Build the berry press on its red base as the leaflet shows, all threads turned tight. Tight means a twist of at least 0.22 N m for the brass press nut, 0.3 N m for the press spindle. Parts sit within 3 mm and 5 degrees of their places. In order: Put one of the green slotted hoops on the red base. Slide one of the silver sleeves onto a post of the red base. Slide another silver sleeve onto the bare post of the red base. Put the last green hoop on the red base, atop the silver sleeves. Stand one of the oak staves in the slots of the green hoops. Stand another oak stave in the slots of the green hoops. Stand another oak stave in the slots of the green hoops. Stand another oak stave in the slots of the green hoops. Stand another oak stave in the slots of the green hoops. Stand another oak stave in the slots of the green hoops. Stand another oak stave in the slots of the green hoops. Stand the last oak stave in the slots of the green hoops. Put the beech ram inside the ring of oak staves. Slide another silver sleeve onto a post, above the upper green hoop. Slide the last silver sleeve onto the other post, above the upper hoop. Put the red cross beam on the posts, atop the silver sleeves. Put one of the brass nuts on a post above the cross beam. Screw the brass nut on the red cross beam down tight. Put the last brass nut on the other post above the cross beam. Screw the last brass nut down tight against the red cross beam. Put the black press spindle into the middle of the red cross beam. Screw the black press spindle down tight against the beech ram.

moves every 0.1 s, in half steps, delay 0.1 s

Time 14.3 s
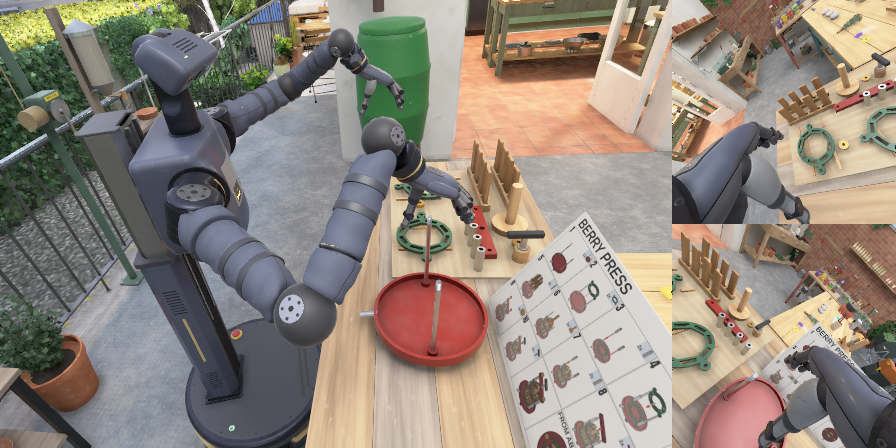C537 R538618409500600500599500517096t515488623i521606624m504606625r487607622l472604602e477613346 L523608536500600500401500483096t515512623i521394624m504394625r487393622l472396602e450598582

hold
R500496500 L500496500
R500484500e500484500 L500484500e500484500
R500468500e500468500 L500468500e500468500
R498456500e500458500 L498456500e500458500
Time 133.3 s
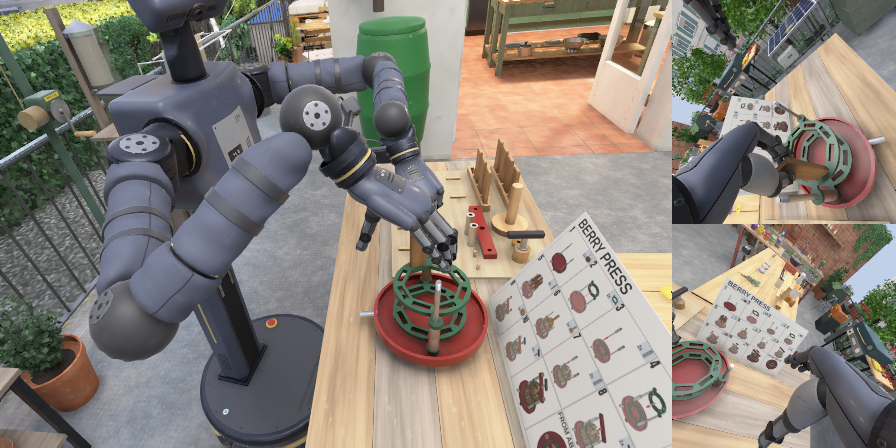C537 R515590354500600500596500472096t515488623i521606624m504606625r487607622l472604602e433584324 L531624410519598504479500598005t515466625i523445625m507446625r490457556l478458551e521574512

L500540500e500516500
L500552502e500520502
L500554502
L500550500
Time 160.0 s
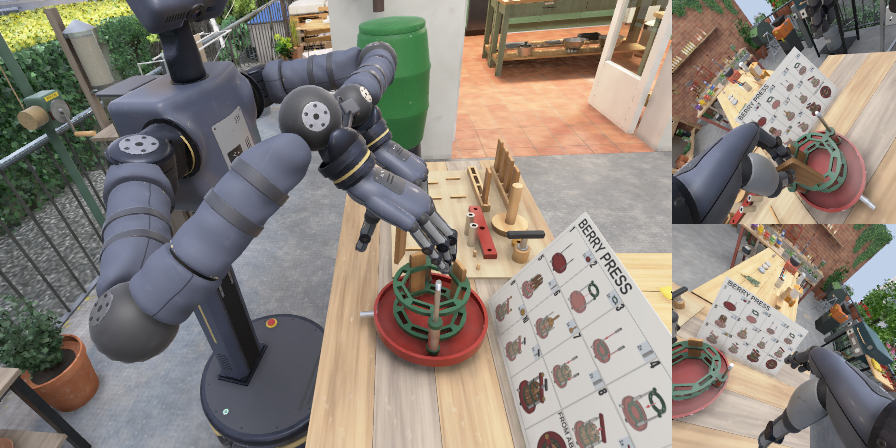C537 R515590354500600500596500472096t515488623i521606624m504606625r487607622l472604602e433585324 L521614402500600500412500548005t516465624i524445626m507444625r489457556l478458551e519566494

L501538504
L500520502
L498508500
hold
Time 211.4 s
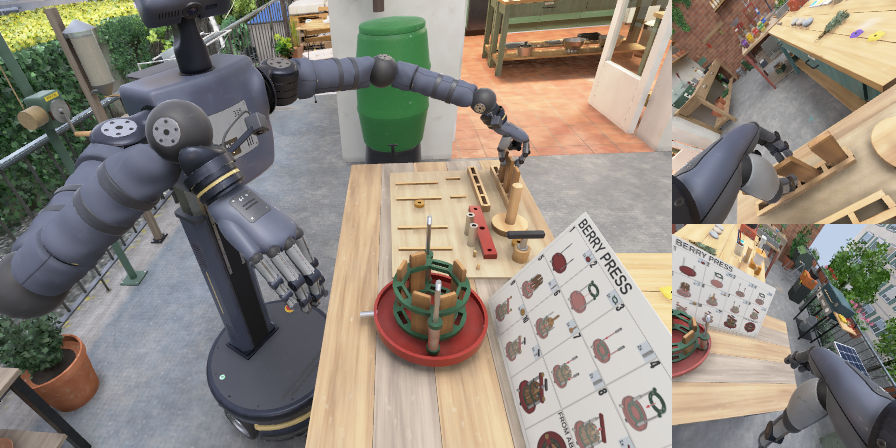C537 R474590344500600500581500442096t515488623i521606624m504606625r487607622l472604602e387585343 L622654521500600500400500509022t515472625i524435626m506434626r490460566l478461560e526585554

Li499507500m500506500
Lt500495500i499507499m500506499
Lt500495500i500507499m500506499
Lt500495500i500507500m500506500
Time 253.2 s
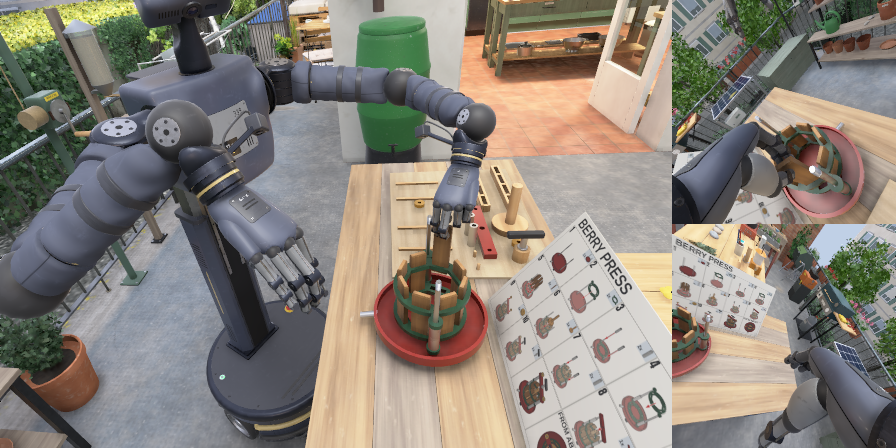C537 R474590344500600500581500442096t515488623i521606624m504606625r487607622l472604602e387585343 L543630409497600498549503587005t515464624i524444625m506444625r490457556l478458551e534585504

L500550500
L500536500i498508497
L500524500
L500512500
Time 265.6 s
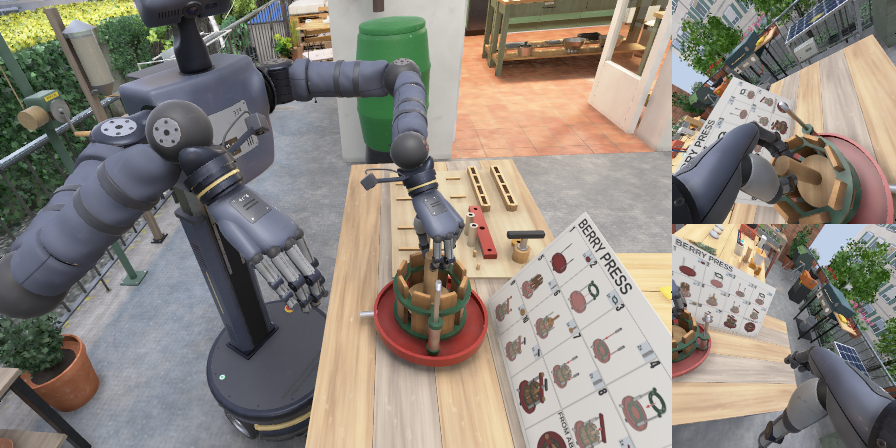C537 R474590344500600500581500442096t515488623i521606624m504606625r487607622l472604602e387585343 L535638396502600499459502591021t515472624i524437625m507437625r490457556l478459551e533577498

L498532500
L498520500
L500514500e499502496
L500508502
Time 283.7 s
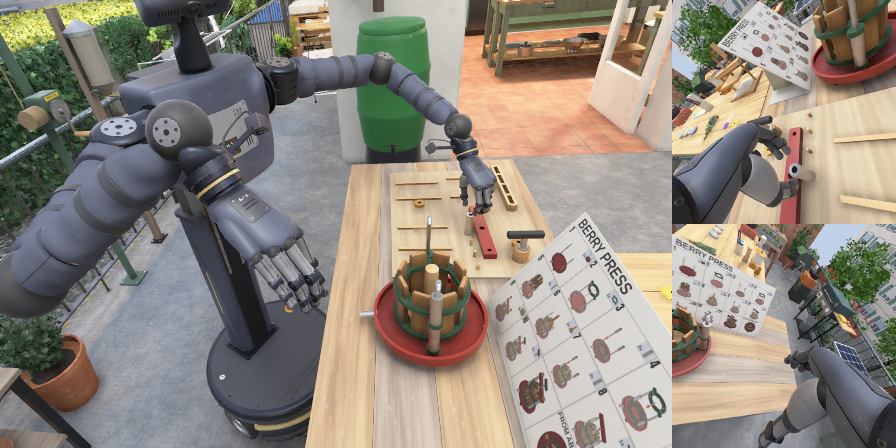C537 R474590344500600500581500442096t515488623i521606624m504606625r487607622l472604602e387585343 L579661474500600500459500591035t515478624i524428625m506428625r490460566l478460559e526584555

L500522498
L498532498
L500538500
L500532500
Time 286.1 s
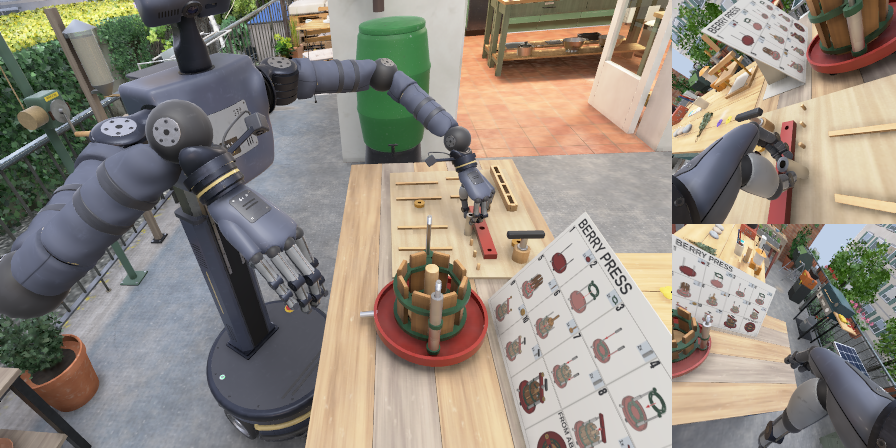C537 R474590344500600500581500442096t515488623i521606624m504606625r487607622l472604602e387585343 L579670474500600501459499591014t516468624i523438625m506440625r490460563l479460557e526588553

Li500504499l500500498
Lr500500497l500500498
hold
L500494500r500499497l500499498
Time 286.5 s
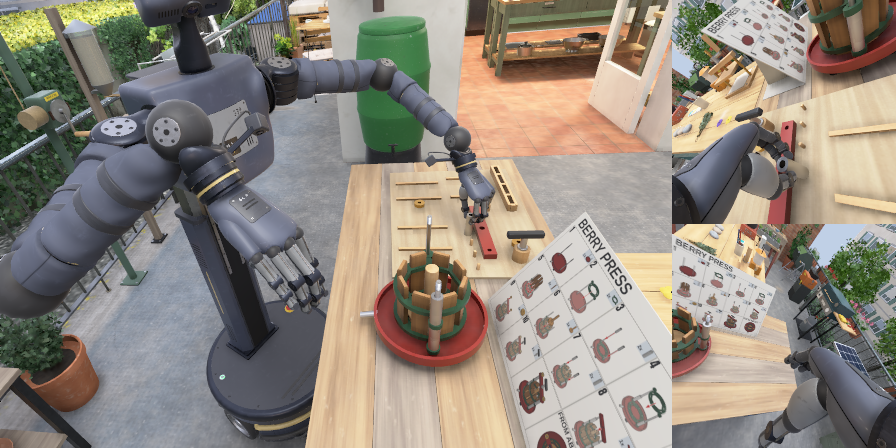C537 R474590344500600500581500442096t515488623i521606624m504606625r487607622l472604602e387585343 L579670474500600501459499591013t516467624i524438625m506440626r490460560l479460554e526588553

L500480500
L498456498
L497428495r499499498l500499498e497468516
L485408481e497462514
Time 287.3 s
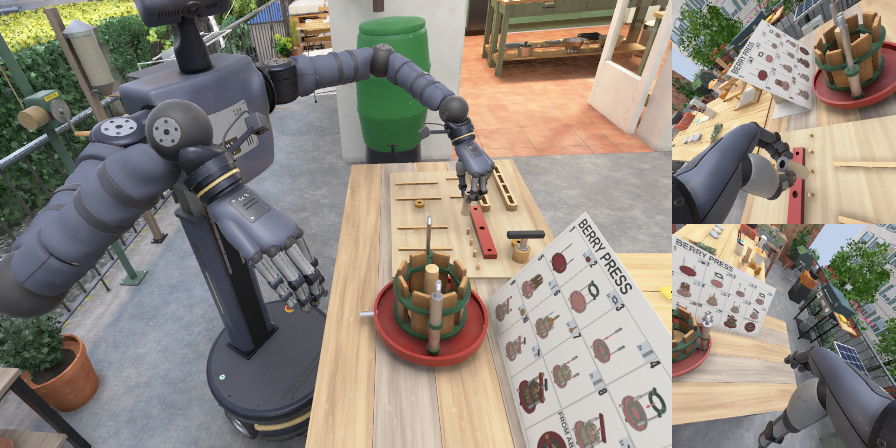C537 R474590344500600500581500442096t515488623i521606624m504606625r487607622l472604602e387585343 L570641462500600500459500591013t515467624i524439625m506440625r490457556l478458551e527577554

L439424417e517474463
L438424419e519470457
L438424419
L438424419
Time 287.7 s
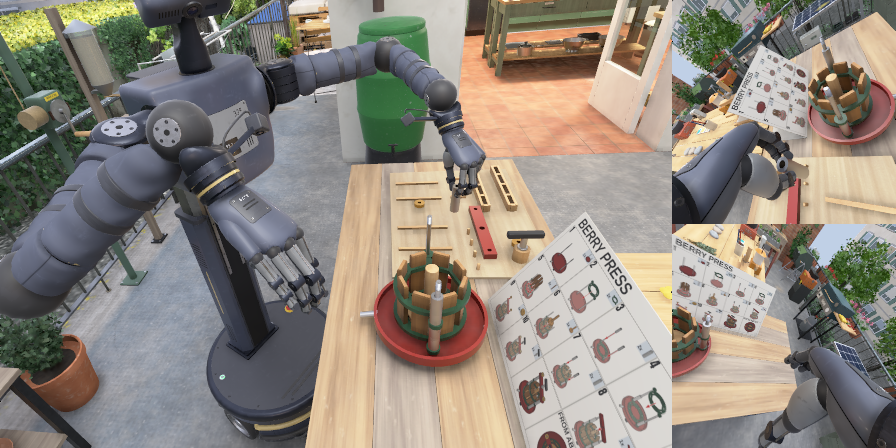C537 R474590344500600500581500442096t515488623i521606624m504606625r487607622l472604602e387585343 L557624444500600501459500591013t515467624i524439625m506440625r490457556l478458551e531571545

L438424419
L442426422
L445432428e509460432
L453450440498502502500e505468442
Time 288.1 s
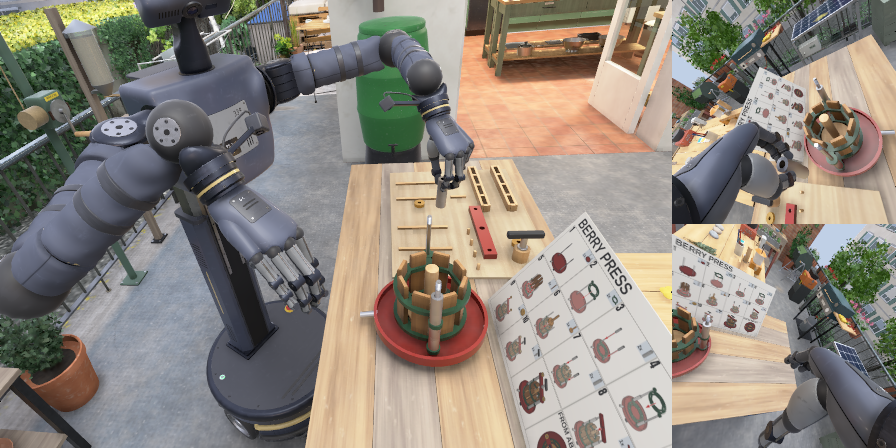C537 R474590344500600500581500442096t515488623i521606624m504606625r487607622l472604602e387585343 L544609427500600501459500591013t515467624i524439625m506440625r490457556l478458551e534563530

L462472452e503480454
L475496469
L490512486500500500500t499489497i499504499
L498514498t499491497i499503499m500506497
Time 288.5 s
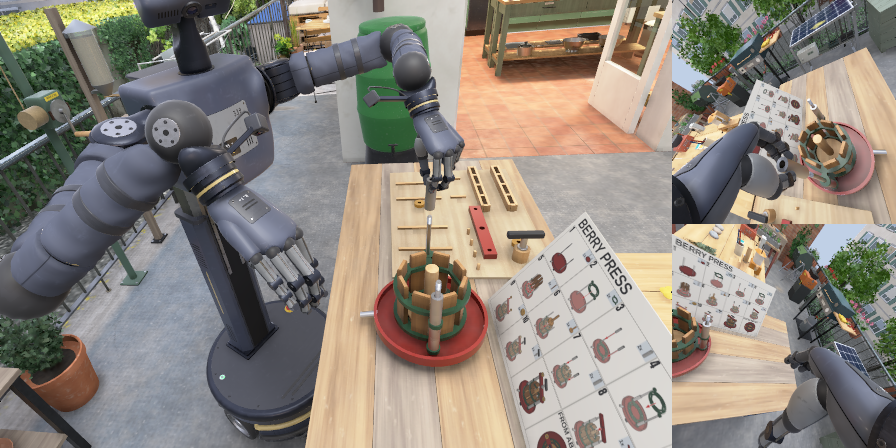C537 R474590344500600500581500442096t515488623i521606624m504606625r487607622l472604602e387585343 L538606420500600500460500592013t515467624i524439625m506440625r490457556l478458551e534561523

L500508502
L500502502
hold
hold
hold
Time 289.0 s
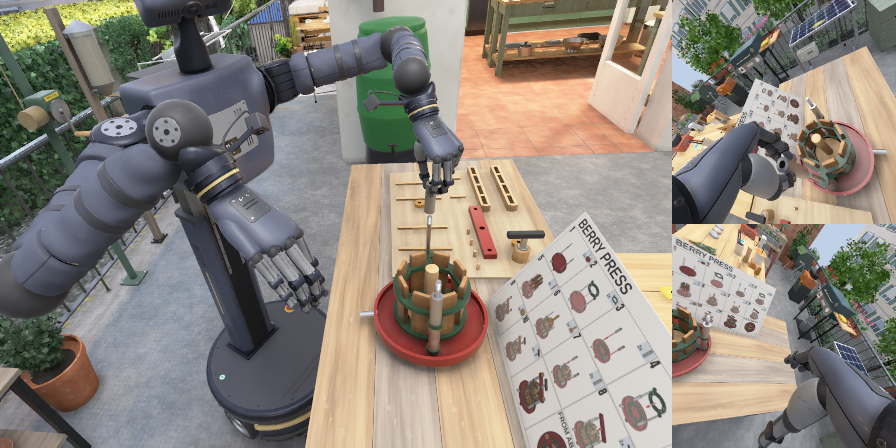C537 R474590344500600500581500442096t515488623i521606624m504606625r487607622l472604602e387585343 L538607420500600500460500592013t515468624i524439625m506440625r490457556l478458551e534561523

L502504500
L502508500
L500508500
L500504500
L500506500
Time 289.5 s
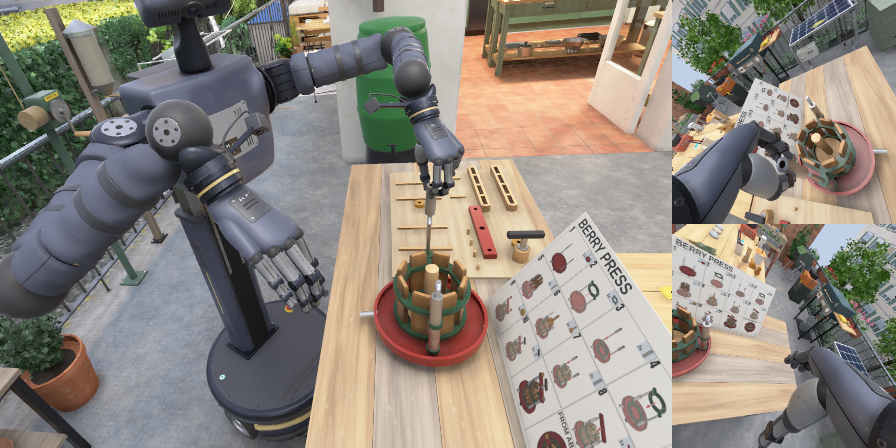C537 R474590344500600500581500442096t515488623i521606624m504606625r487607622l472604602e387585343 L538609420500600500460500592013t515468624i524439625m506440625r490457556l478458551e534562523

L500508500
L500514502
L500516502
L500510500
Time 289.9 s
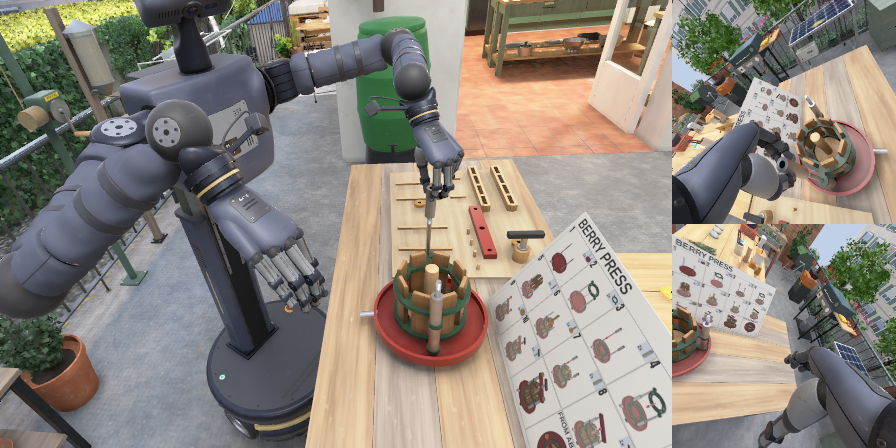C537 R474590344500600500581500442096t515488623i521606624m504606625r487607622l472604602e387585343 L538611420500600500460500592013t515468624i524439625m506440625r490457556l478458551e535564523

hold
L498500500
hold
hold
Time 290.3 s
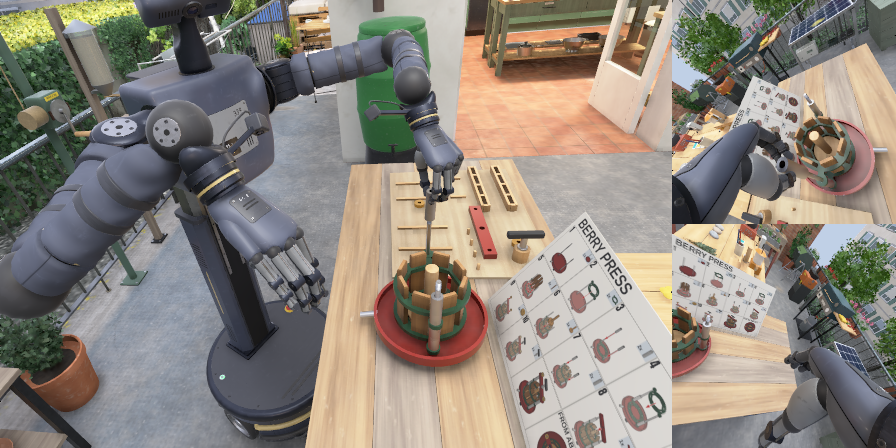C537 R474590344500600500581500442096t515488623i521606624m504606625r487607622l472604602e387585343 L538612420500600500460500592013t515468624i524439625m506440625r490457556l478458551e535564523

hold
L500512500
L500528500500500498500
L500550502
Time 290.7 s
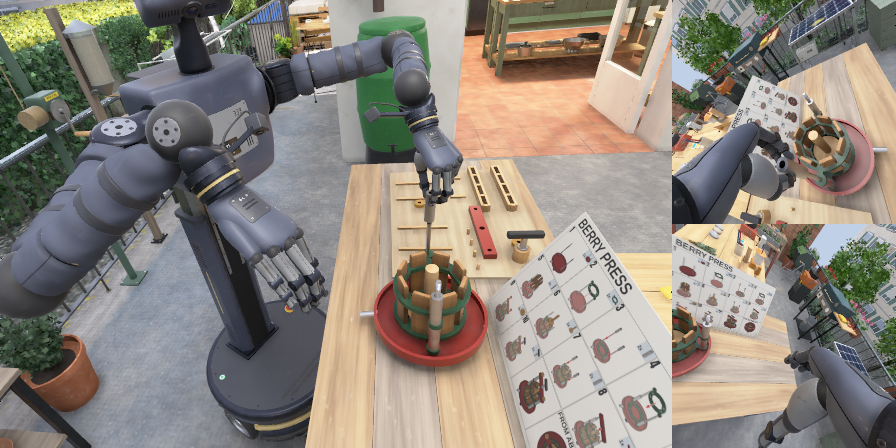C537 R474590344500600500581500442096t515488623i521606624m504606625r487607622l472604602e387585343 L538615420500600500460500592013t515468624i524439625m506440625r490457556l478458551e535565523

L498564502500500498500
L498572500e503528496
L498570500e502524492
L500558500
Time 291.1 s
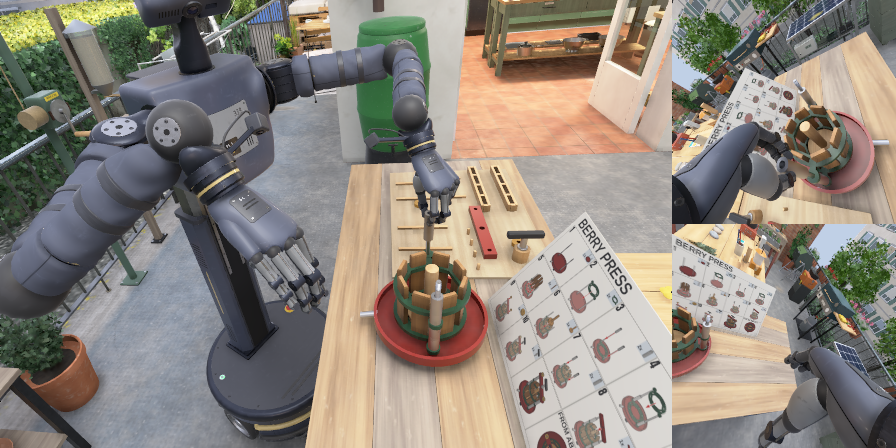C537 R474590344500600500581500442096t515488623i521606624m504606625r487607622l472604602e387585343 L538630420501600500460500592013t515468624i524439625m506440625r490457556l478458551e535571522

L500542500
L500528502
L500520502t499493498i499502499m500505498
Lt500498500i500501500m500502500
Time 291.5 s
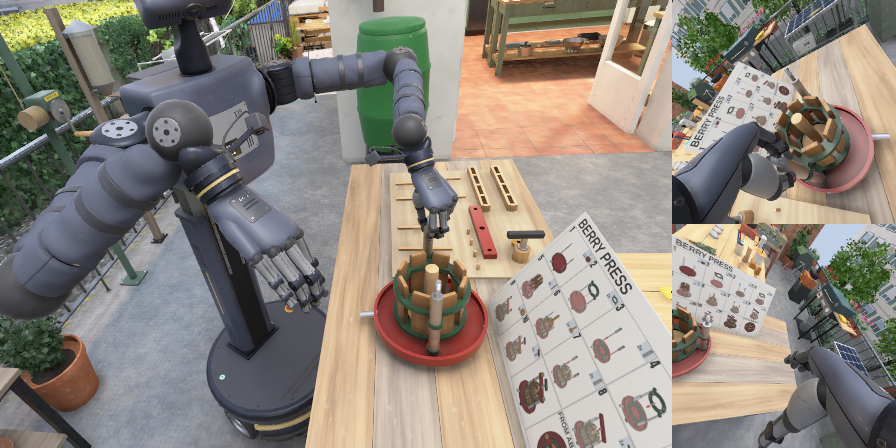C537 R474590344500600500581500442096t515488623i521606624m504606625r487607622l472604602e387585343 L538637420501600500460500592014t515468624i524438624m506440625r490457556l478458551e536575522

L500502500t500501500i500499500m500499500
Lt500502500i500498500m500498500
Lt500503500i500496500m500496500
Lt500504500i500496500m500495500
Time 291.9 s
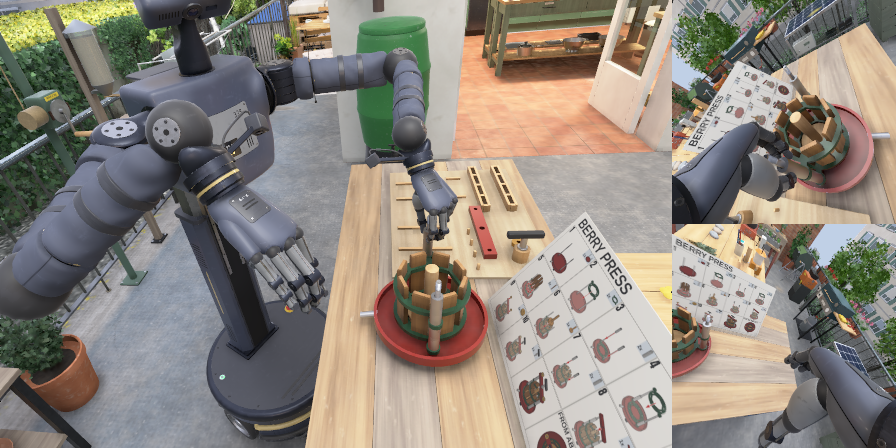C537 R474590344500600500581500442096t515488623i521606624m504606625r487607622l472604602e387585343 L538637420501600500460500592018t515470624i524436625m506438625r490457556l478458551e536575522

Lt500506500i500493501m500492500r500502504l500500503
L500500500t500505500i500496501l500501503
Lr500502507l501502506
Li500499500r500500504
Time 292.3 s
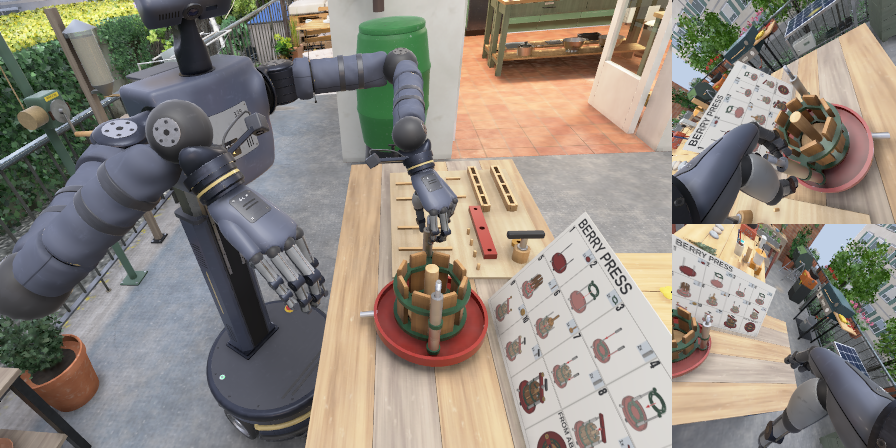C537 R474590344500600500581500442096t515488623i521606624m504606625r487607622l472604602e387585343 L538637420501600500460500592030t515476624i524430626m506430625r490459560l478460554e536575522

Lt500501500r500500504l500500503
Lr500500502l500500502
Lr500500502l500500502
Lr500500502l501501502
hold
L500498500m501500500r500501501
L500486500
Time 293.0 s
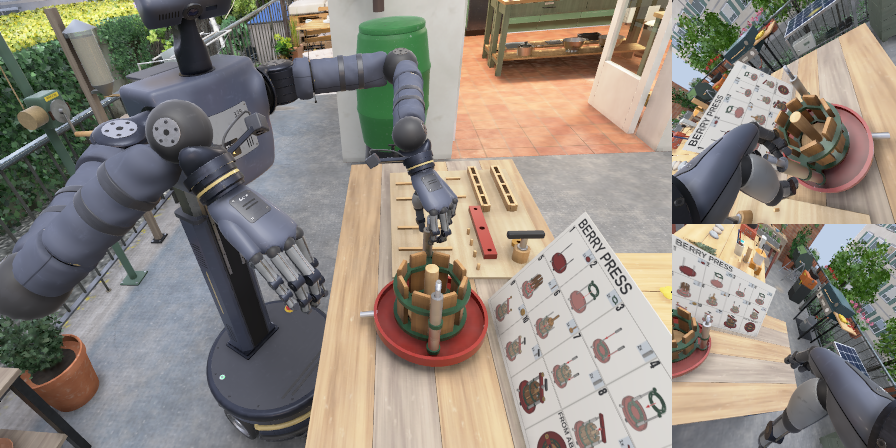C537 R474590344500600500581500442096t515488623i521606624m504606625r487607622l472604602e387585343 L538637420501600500460500592032t515476624i524430625m506430625r490459566l479461560e536575522

L504472503
L519458510498496498500
L539456522498490498500t500504500i500496500m500496500
L568490536496478497500t500508500i500492500m500492500e496492530
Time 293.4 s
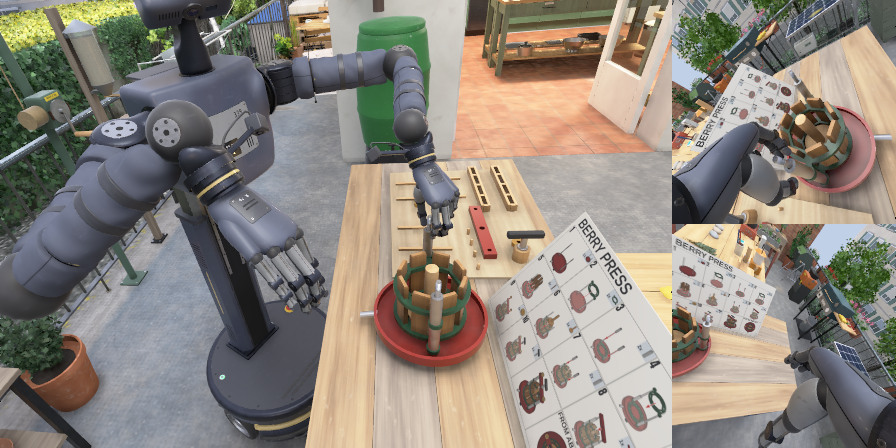C537 R474590344500600500581500442096t515488623i521606624m504606625r487607622l472604602e387585343 L541631421502600499458501591032t515477624i524430625m507430625r490460566l479461560e535572525

L591534548495466495500
L599556556495458493500
L596558561493454493500
L588556564494452491500
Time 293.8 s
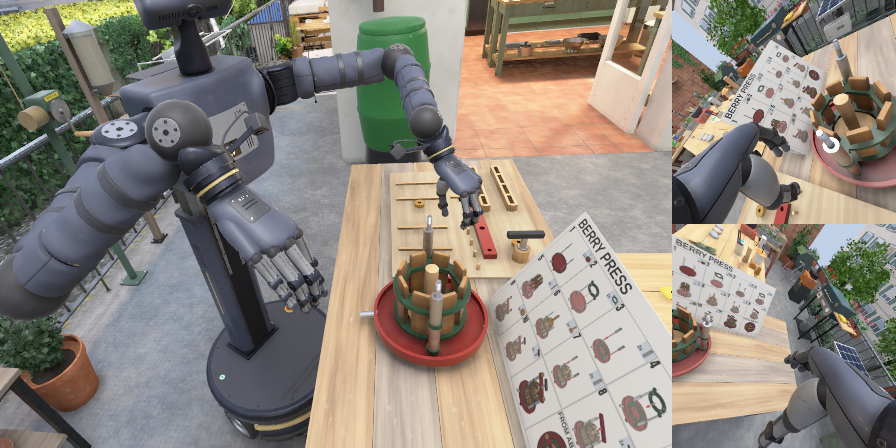C537 R474590344500600500581500442096t515488623i521606624m504606625r487607622l472604602e387585343 L560638432506600497436506577047t515484624i524422625m507422625r490460566l479461560e534577532

L579556568494450491500e493530523
L574556571494450491500e491530525
L572558579494450491500e492532521
L567560584494452491500e492530521
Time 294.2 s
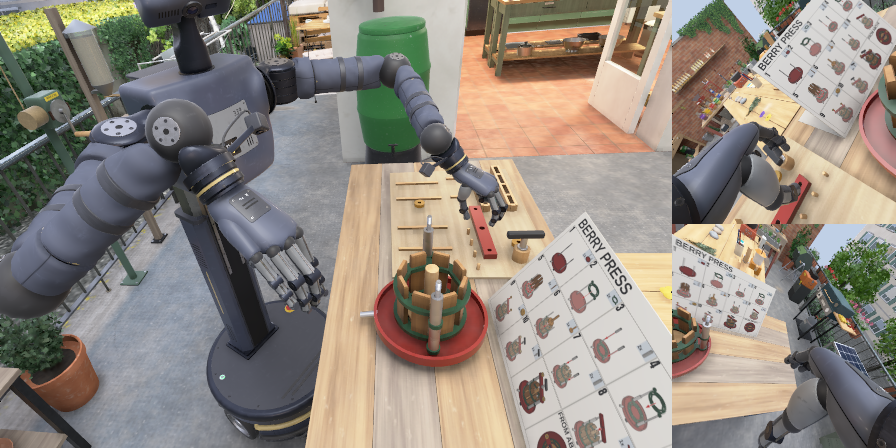C537 R473590344500600500581500442096t515488623i521606624m504606625r487607622l472604602e387585343 L578650447514599496413514548047t515484624i524422625m507422625r490460566l479461560e533584537

L563556587494454491500
L557550586495460493500
L548548580497468493500
L535544564497478495500
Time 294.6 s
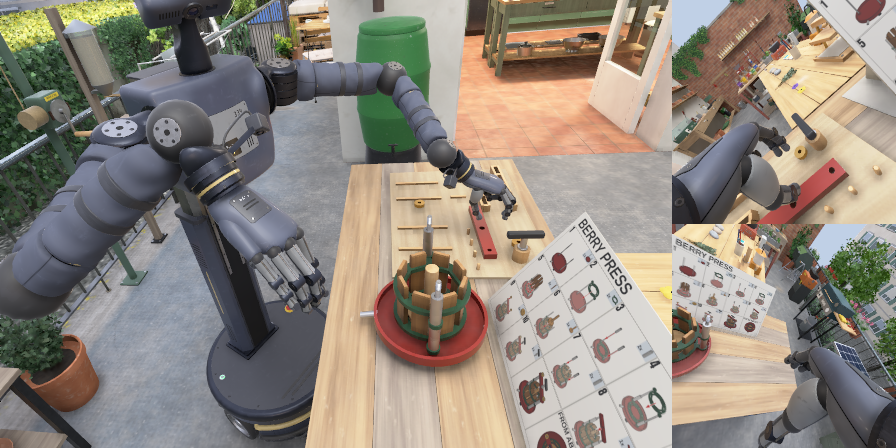C537 R474590344500600500581500442096t515488623i521606624m504606625r487607622l472604602e387585343 L591662465520598497404521517047t515484624i524422625m507422625r490460566l479461560e530590542

L524538543498488498500
L514530523500494498500
L505522507
L500510500
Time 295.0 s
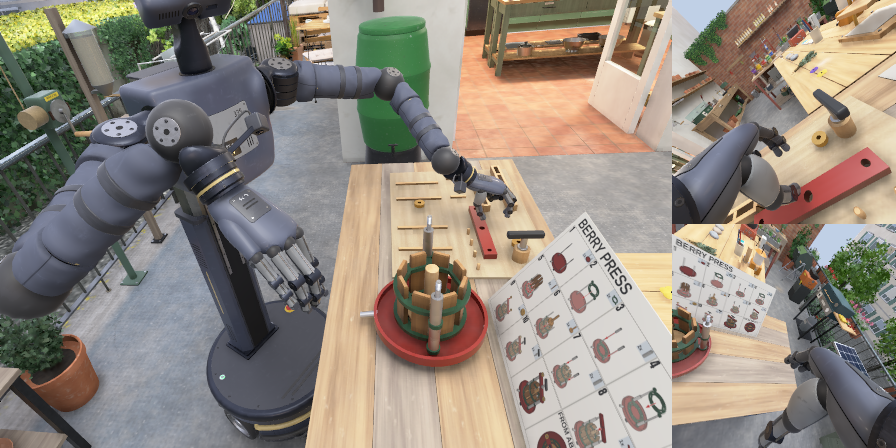C537 R474590344500600500581500442096t515488623i521606624m504606625r487607622l472604602e387585343 L596669474522597498403522509047t515484624i524422625m507422625r490460566l479461560e530593543

hold
hold
hold
hold
L500512500e501498494
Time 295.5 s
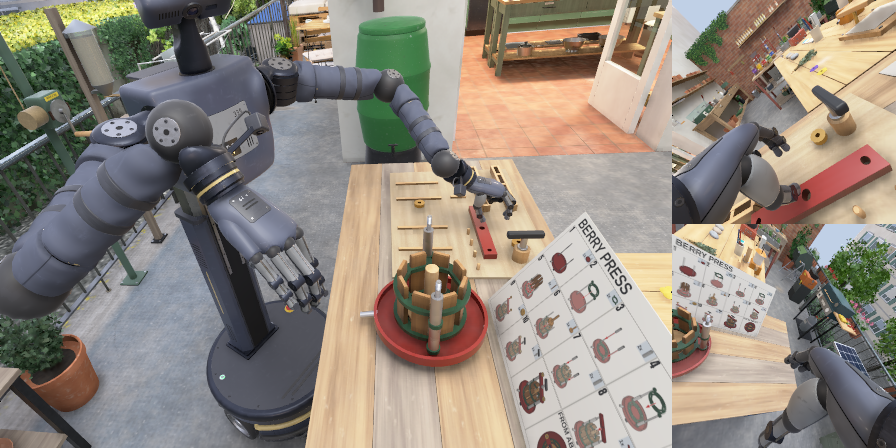C537 R474590344500600500581500442096t515488623i521606624m504606625r487607622l472604602e387585343 L596670474523597498403523509047t515484624i524422625m507422625r490460566l479461560e530593543

L500522500
L500526500
L498528500
L500522500
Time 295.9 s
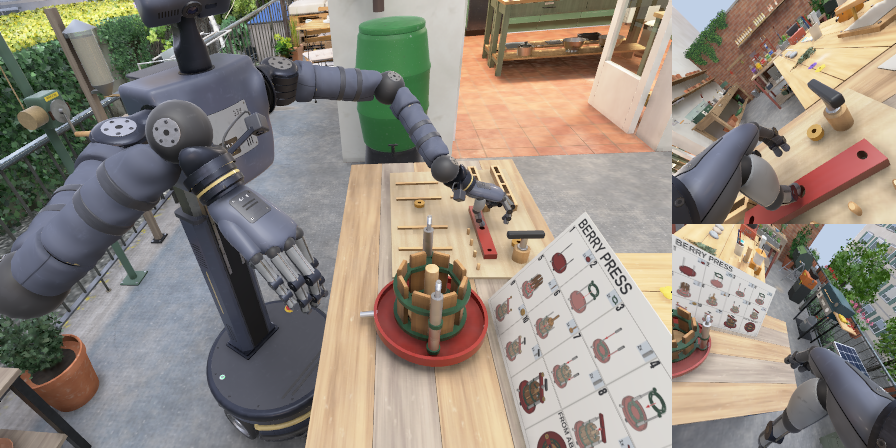C537 R474590344500600500581500442096t515488623i521606624m504606625r487607622l472604602e387585343 L596675474523597498403523509047t515484624i524422625m507422625r490460566l479461560e530595541

L500516502
L500508508
L501504518t500502500
L502504531
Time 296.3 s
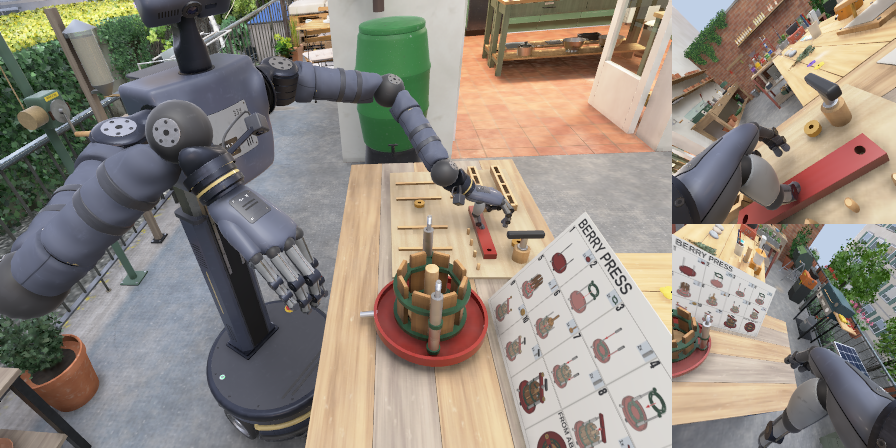C537 R473590344500600500581500442096t515488623i521606624m504606625r487607622l472604602e387585343 L596677475523597498403523509046t517483624i524422625m507422625r490460566l479461560e529596541

L503502537
L504502533t496503500
L502502521
L500490510t495502500
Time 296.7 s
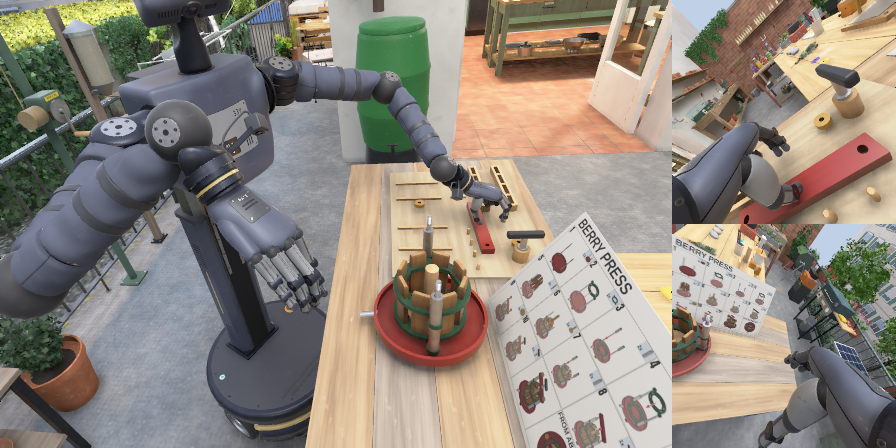C537 R473590344500600500581500442096t515488623i521606624m504606625r487607622l472604602e387585343 L597677481522597498403523509047t518484624i524422625m507422625r490460566l479461560e528595545

L497480506502500502500
L489476504502500513500t495502500
L479482502502500523500t497501500
L477490502501500525500t501499500e503474505
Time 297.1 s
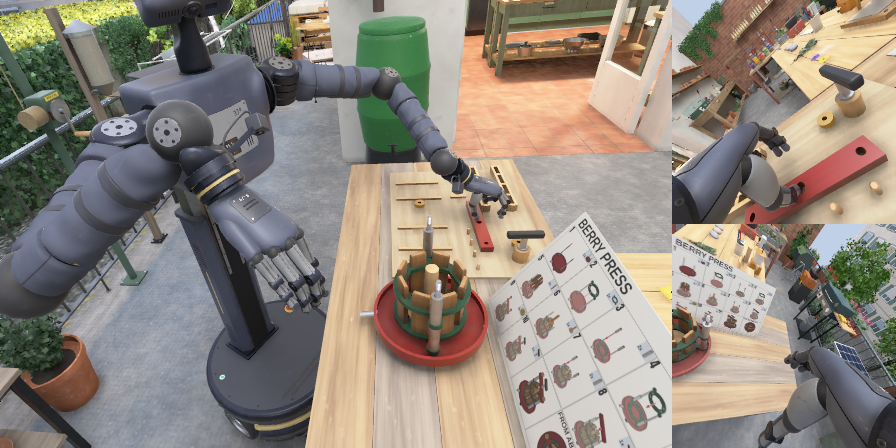C537 R474590344500600500581500442096t515488623i521606624m504606625r487607622l472604602e387585343 L594674482514599499401514509049t512486624i524422625m507422625r490460566l479461560e528592547

L480498500502502523500
L484500499501500518500t503499500
L488502500502500513500
hold
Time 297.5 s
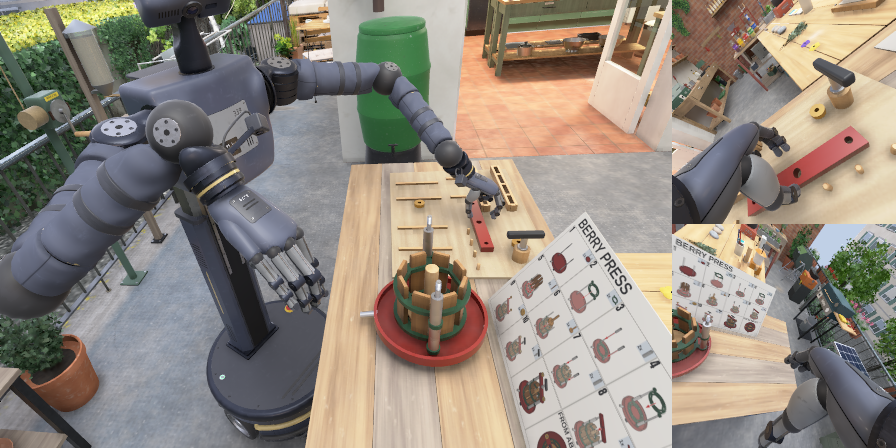C537 R474590344500600500581500442096t515488623i521606624m504606625r487607622l472604602e387585343 L590673482500600500400500509049t515485624i524422625m507422625r490460566l479461560e529589547

hold
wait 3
L498508500
L496518499500498500500
L496528499
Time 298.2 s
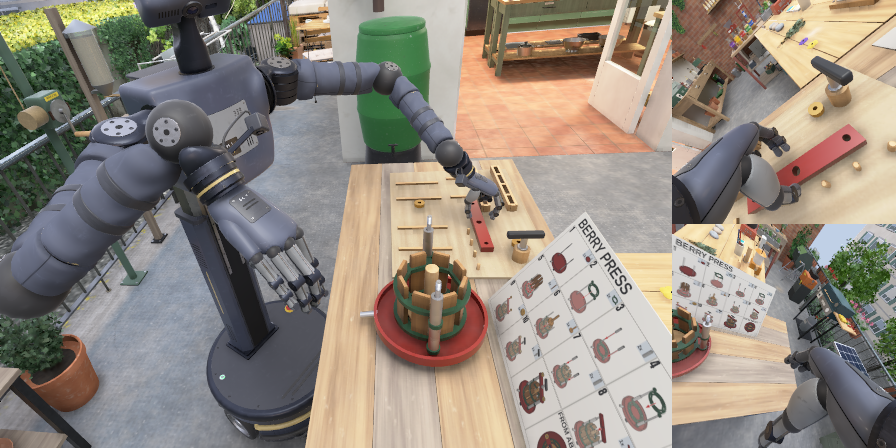C537 R474590344500600500581500442096t515488623i521606624m504606625r487607622l472604602e387585343 L589675482500600501400500509049t515485624i524422625m507422625r490460566l479461560e529590546

L498534500
L498530500
L500518500
hold
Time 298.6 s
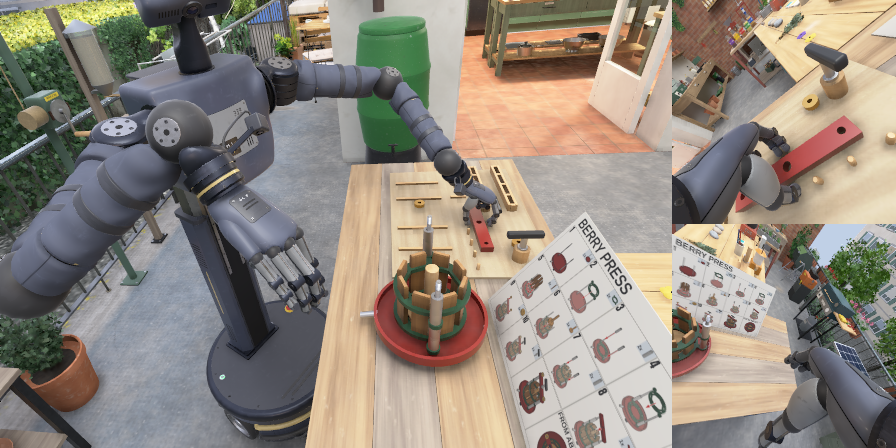C537 R474590344500600500581500442096t515488623i521606624m504606625r487607622l472604602e387585343 L589681482500600501400500508049t515485624i524422625m507422625r490460566l479461560e529593544

L500500500
Lt500496500i500504500m500504500
Lt500495500i500505500m500505500
Lt500495500i500505500
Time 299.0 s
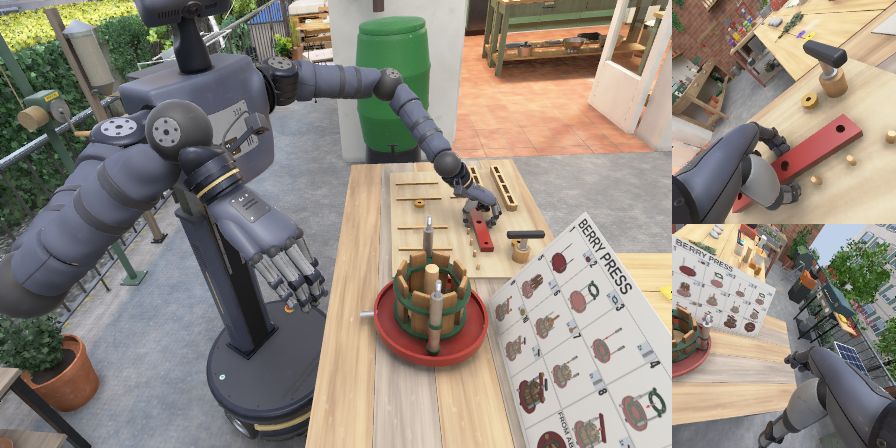C537 R474590344500600500581500442096t515488623i521606624m504606625r487607622l472604602e387585343 L589681482500600501400500508043t515483624i524425625m507425625r490460566l479461560e529593544

Lt500496500i500505500m500505500
Lt500496500i500505500m500505500
Lt500496500i500505500m500505500
Lt500496500i500505500m500505500
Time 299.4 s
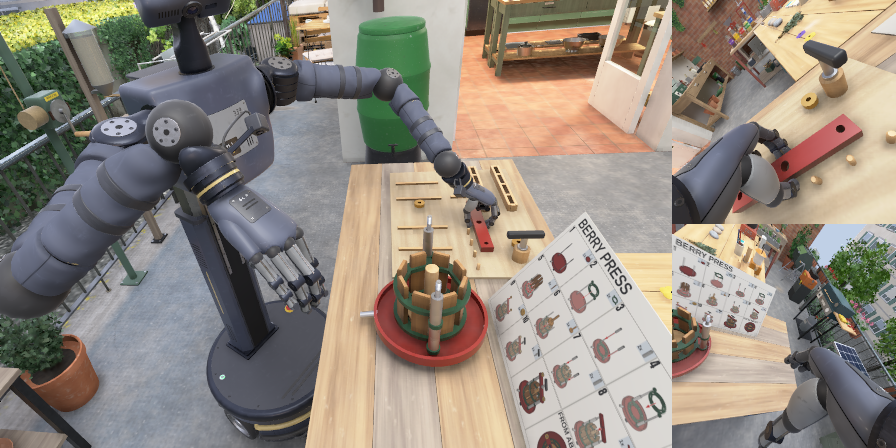C537 R474590344500600500581500442096t515488623i521606624m504606625r487607622l472604602e387585343 L589681482500600501400500508033t515478624i524430625m507430625r490460566l479461560e529593544

Lt500496500i500501500m499500500
Lt500494499i499503499m499503499
Lt501481495i499509497m499509496r500500498l500500498
Lt503470490i498516495m500515494r500500497
Lt503468488i498517495m500517493l501500497
Lt503468488i498518495r500500497l501499497
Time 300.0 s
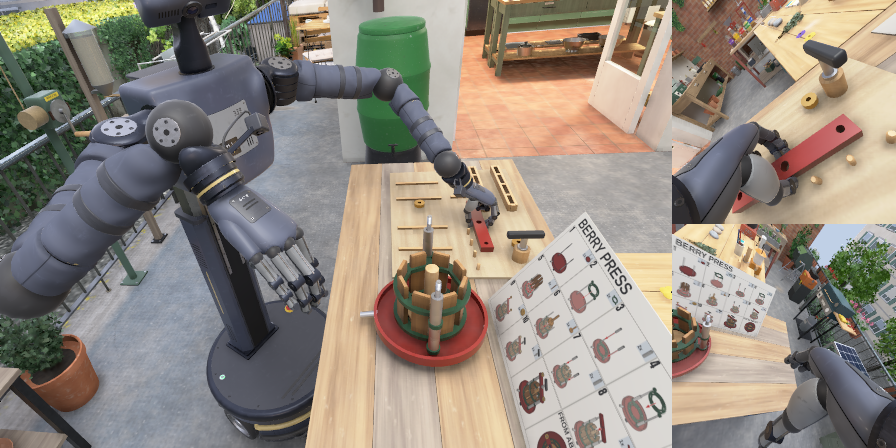C537 R474590344500600500581500442096t515488623i521606624m504606625r487607622l472604602e387585343 L589681482500600501400500508028t515475624i524432625m506432625r490460564l479461558e529593544

L500500500m499517494r500500497
Ll500500498
Lt503468488r500500497l500500498
hold
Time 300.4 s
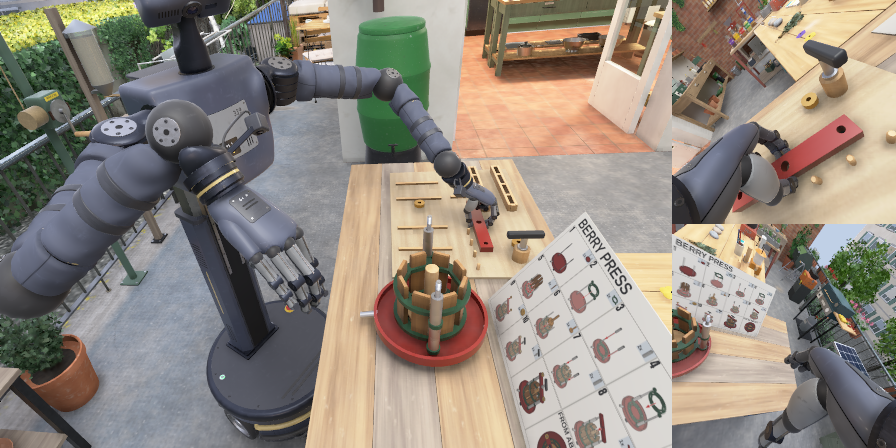C537 R474590344500600500581500442096t515488623i521606624m504606625r487607622l472604602e387585343 L589681482500600501400500508028t515475624i524432625m507432625r490460560l479461555e529593544

L500498500r500499497l500499498
L498486500
L498470498
L493440484r500499498l500499498
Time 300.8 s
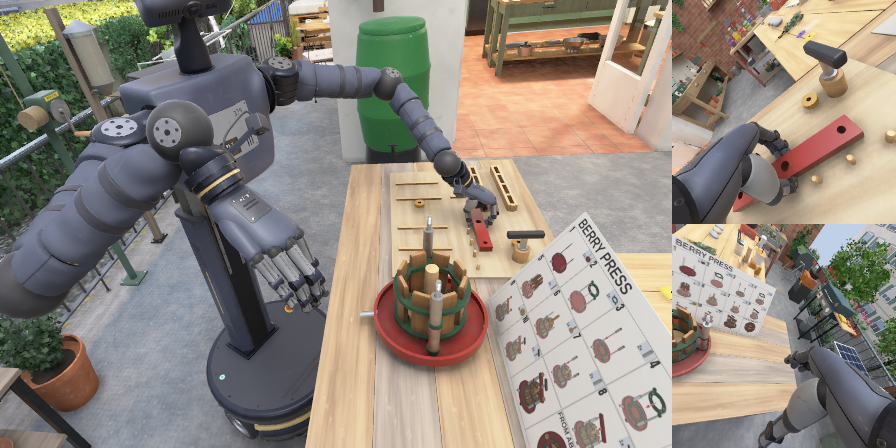C537 R474590344500600500581500442096t515488623i521606624m504606625r487607622l472604602e387585343 L589679482500600501400500508028t515475624i524432625m507432625r490459558l479460553e529592545

L480416468e505464505
L463410440e510466490
L450418419r499498499e513476474
L442424407e516484460
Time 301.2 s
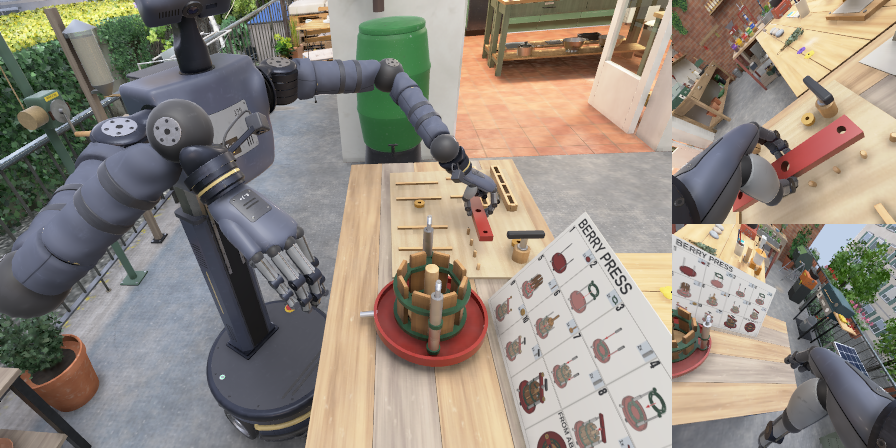C537 R474590344500600500581500442096t515488623i521606624m504606625r487607622l472604602e387585343 L582662470500600500400500508028t515475624i524432625m507432625r490458556l478459551e530586544

L443424405e518480450
L442424407e517480442
L442424407500502500500e516476436
L442424407e514474427
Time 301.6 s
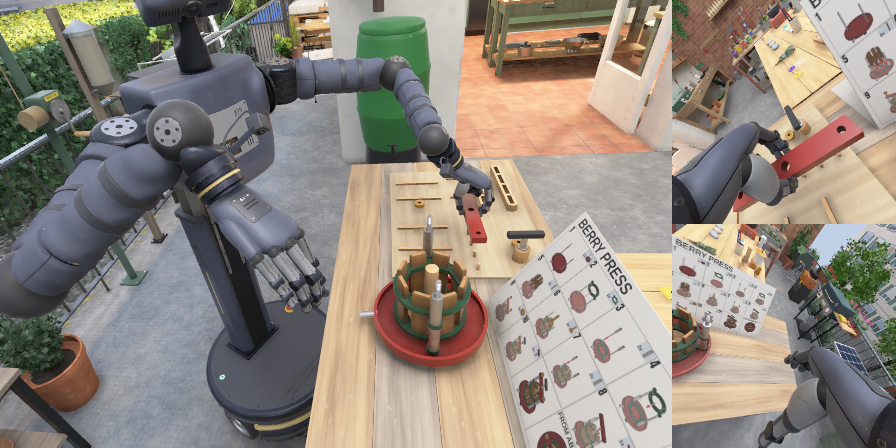C537 R474590344500600500581500442096t515488623i521606624m504606625r487607622l472604602e387585343 L569646450500600500400500509028t515475624i524432625m507432625r490457556l478459551e534581531

L442424409e511474421
L442426407e508468418
L442428407e503470413
L443428405498502500500e495472407
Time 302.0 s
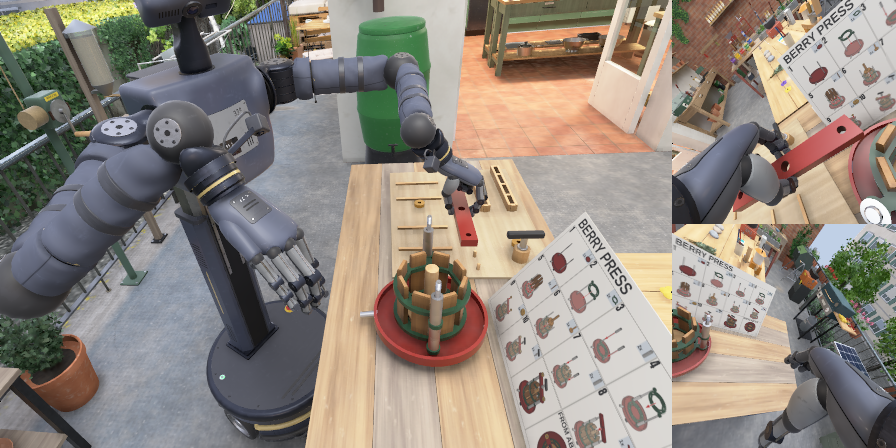C537 R474590344500600500581500442096t515488623i521606624m504606625r487607622l472604602e387585343 L557630430500600501400500509028t515475624i524432625m507432625r490457556l478459551e536575513

L441430405e489468408
L439434405e481468399
L439436403e473470397
L442448407500502500500e468474404
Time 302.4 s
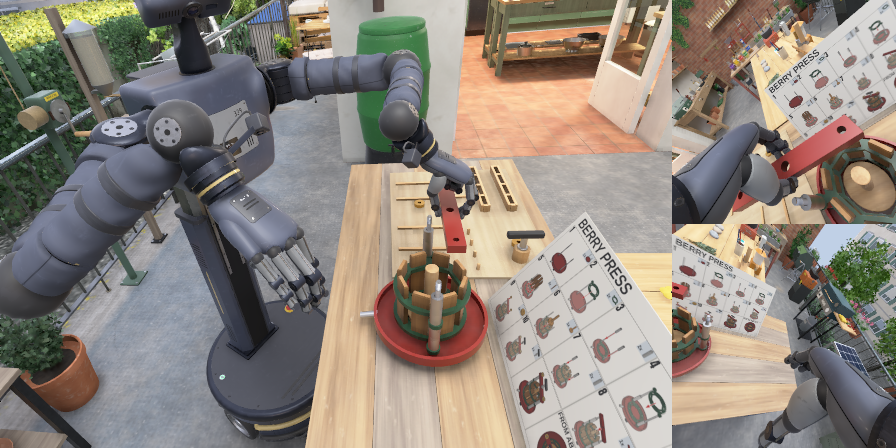C537 R474590344500600500581500442096t515488623i521606624m504606625r487607622l472604602e387585343 L544616409500600500401500510028t515475624i524432625m507432625r490457556l478459551e532569492

L446462418e465480416
L462496442e473496440
L478530467
L492538488
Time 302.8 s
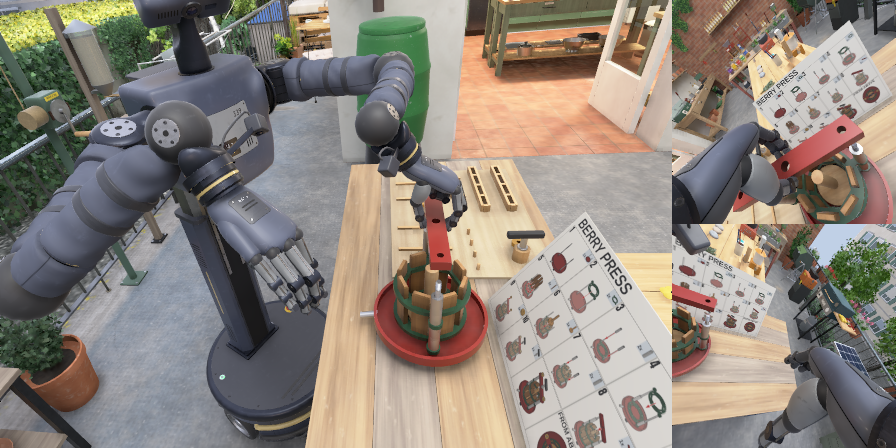C537 R473590344500600500581500442096t515488623i521606624m504606625r487607622l472604602e387585343 L535615396500600500401500511028t515475624i524432625m507432625r490457556l478459551e526568478

L500526498
Lt504467487
L498502502
hold
